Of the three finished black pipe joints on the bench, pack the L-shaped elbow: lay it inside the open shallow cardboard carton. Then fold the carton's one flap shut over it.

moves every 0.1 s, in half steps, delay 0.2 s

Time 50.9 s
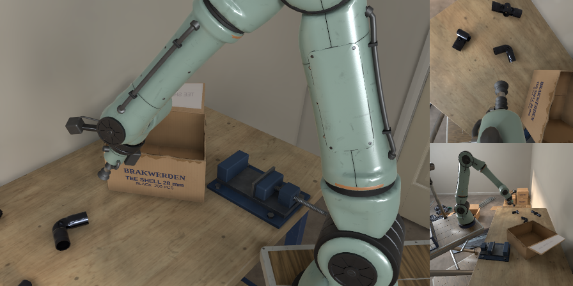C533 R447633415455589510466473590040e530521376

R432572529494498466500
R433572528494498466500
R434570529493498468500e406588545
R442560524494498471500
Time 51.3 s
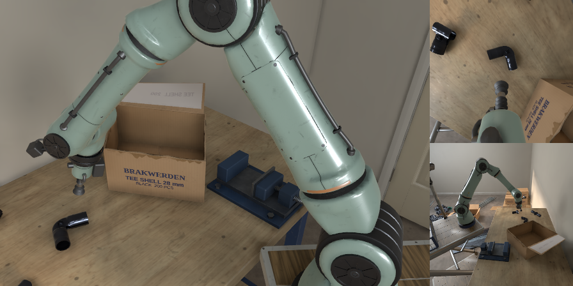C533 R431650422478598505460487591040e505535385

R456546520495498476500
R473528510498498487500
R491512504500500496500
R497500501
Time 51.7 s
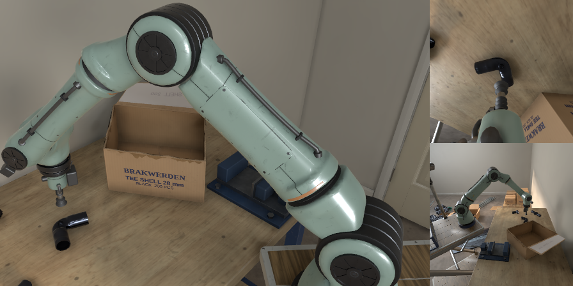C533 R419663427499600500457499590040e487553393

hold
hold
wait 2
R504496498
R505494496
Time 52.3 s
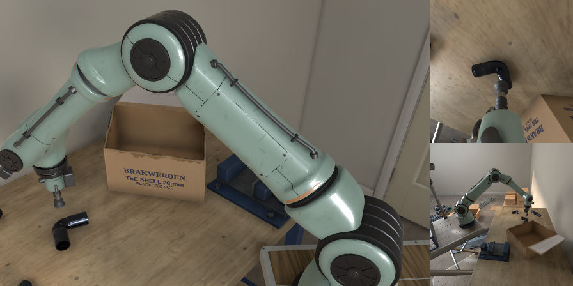C533 R418664428500600501457499590040e484556393

hold
hold
hold
R502518497498500499460
R501540494
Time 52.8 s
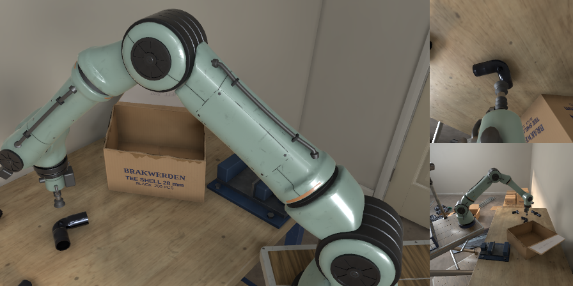C533 R419663427500600501457499590040e485555393

R501546494
R501538494
R502528497
R501518498
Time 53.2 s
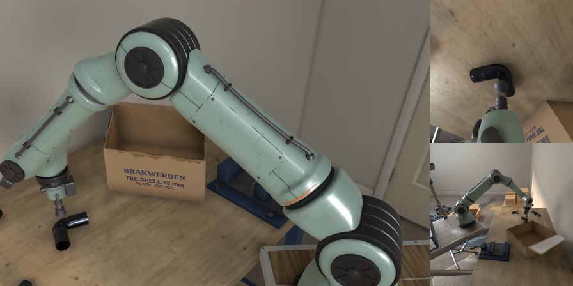C533 R418670427500600500457500590000e482559394

R502514497
R502512497
hold
R503496499
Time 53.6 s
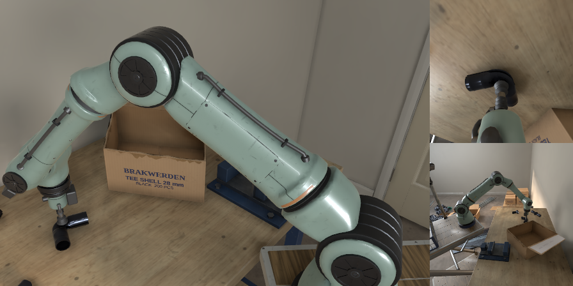C533 R418676426500600500457500590000e480563394

R502478501e510488506
R502458501
R503440499
R503436499
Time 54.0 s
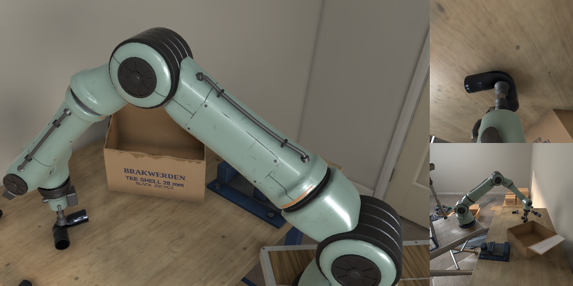C533 R418675426500600500457500590000e480562394

R502456501
hold
hold
hold
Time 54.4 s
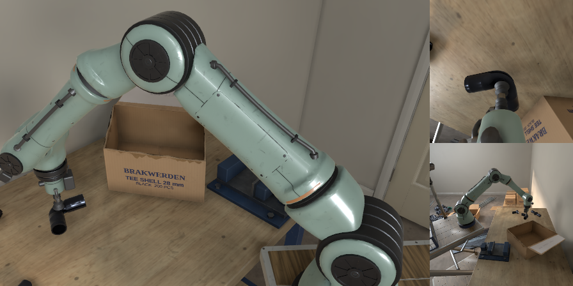C533 R418664426500600500457500590000e484556393

hold
hold
R512478514502504508500
R523458532507506516500
R532438549512510523500
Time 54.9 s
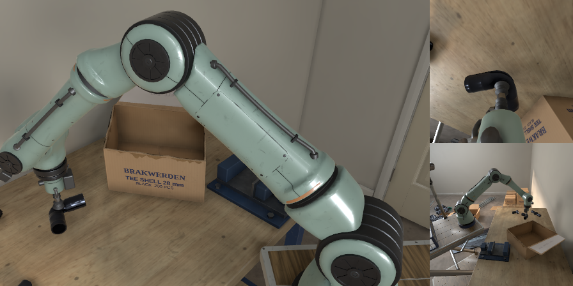C533 R419664427499600500457500590000e484556393

R538428557516512528500
R542422562517514531500
R541424564515514530500
R544426568515512530500e563454503
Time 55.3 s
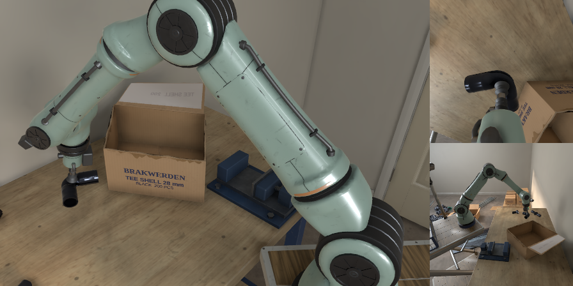C533 R426650438481598511466483593000e494545392

R546432571514512527500e560460508
R550442576511514521500e550472513
R552454582506514513500
R555468588504514505500
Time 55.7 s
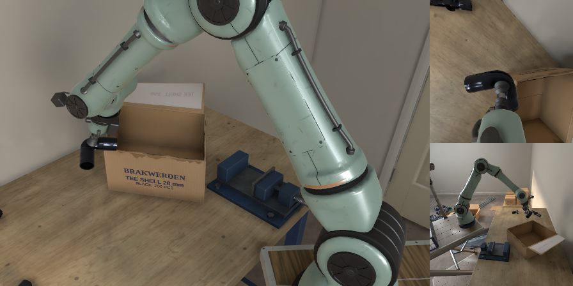C533 R436635454462590524481468593000e508534391

R556480589501512498500
R558492590497512494500
R558502590494512490500
R558510590492512486500e507526560
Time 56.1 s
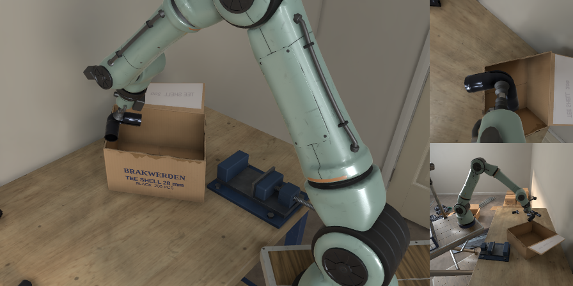C533 R448629473463588529492465593000e515533398

R556518589490512485500
R550536581487512483500
R542558567482512480500
R532582549477512480500
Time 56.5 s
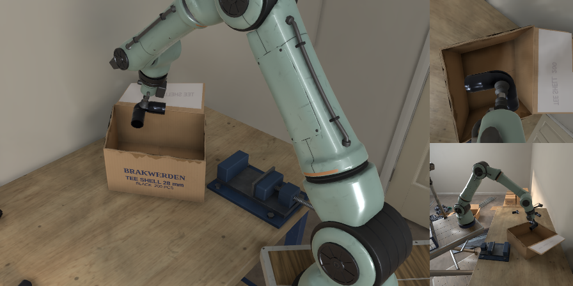C533 R460633493475593526497473596000e517538411

R521594531474512480500
R511596513474510480500e472582560
R508592507478508482500
R505574503486506489500
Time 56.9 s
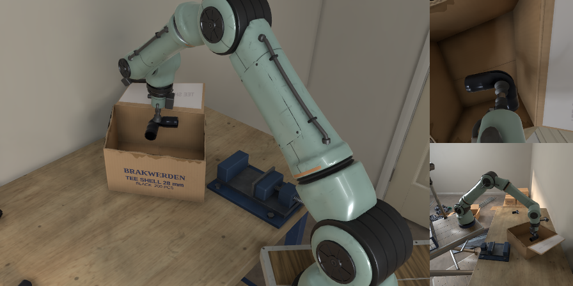C533 R466652503492599510503491600000e510554426

R503558499493502496500
R501546498
R501540498
R501528498500500500500
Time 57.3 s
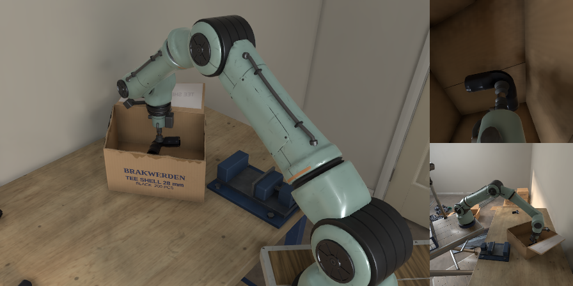C533 R467669504500600500506500600000e506568434

R501518498
hold
hold
R502502497500500500530
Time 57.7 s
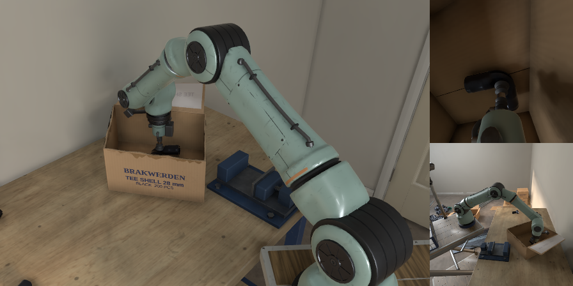C533 R466675504500600500506500600000e504572436

hold
hold
hold
R502496497
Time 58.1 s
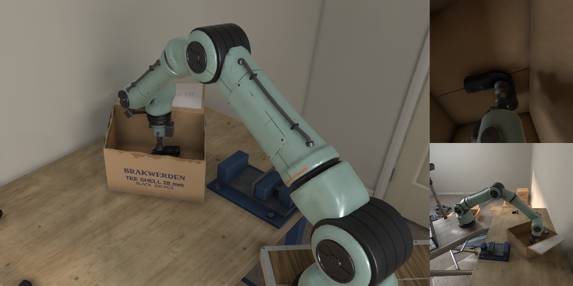C533 R466675504500600500506500600040e504573436

R502486497
R503470499
R507446504499502506500
R512424507499506513500
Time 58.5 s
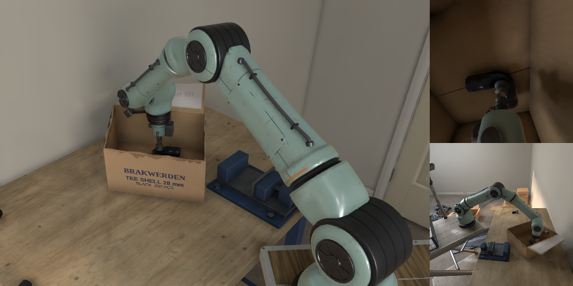C533 R466674504500600500506500600040e504572436

R523418512498508522500e562446504
R529422517498512531500
R535424523496514535500
R536428521495512536500
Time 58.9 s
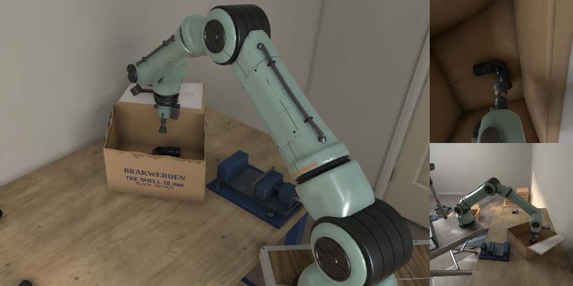C533 R470658506487599499511502599040e512563435

R543436525496512537500
R547446530497514536500
R555456537496514535500
R563466542496512535500
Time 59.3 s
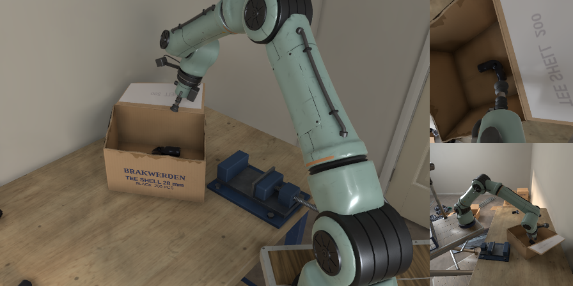C533 R478644512460592499520509598040e530554437

R570476546497512536500
R572482547497512536500
R575484549496512535500e593532532
R574484548496512535500
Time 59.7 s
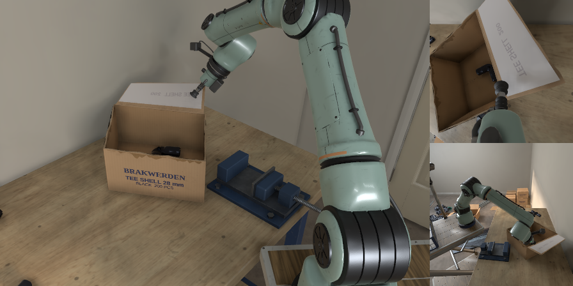C533 R492638522437578503526518595040e548554443

R565486543498512531500
R551488532497508524500
R529492517498504515500
hold
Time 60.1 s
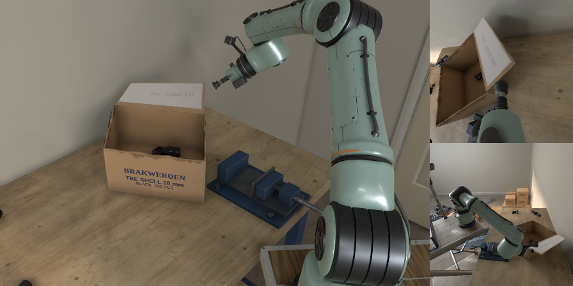C533 R507635532421561507529527592040e567561449

hold
hold
hold
R502498497
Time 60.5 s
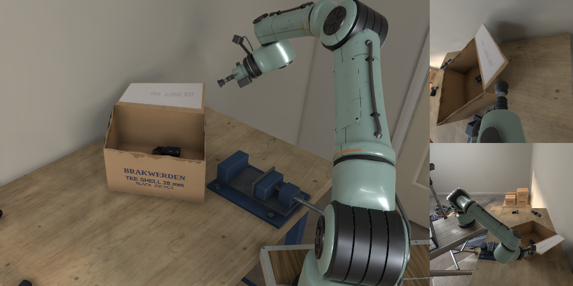C533 R509634534418557508529528592040e571564450

hold
R500498496
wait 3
R488520500
R473542503
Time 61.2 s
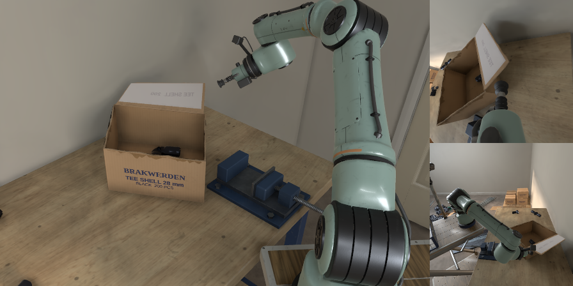C533 R509635534418557508529528592040e571563450

R460554504
R459558503
R456550504
R459532503
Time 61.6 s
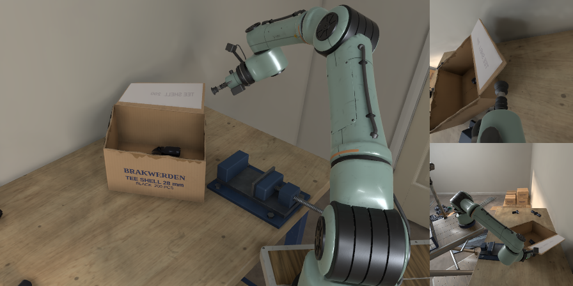C533 R503643535418557508528528592040e568569453

R470498499
R487464495
R495448488
R498446480501500498500e508460479
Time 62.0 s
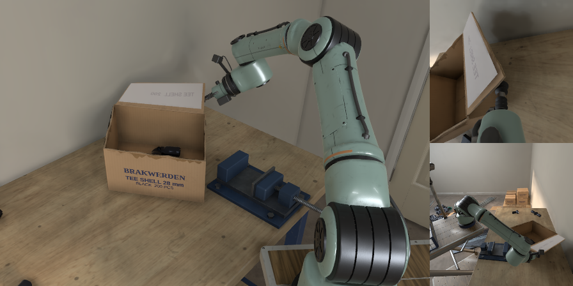C533 R494650536418557508529528592040e562574456

R499446467e512452472
R498444452
R494452439
R494464427
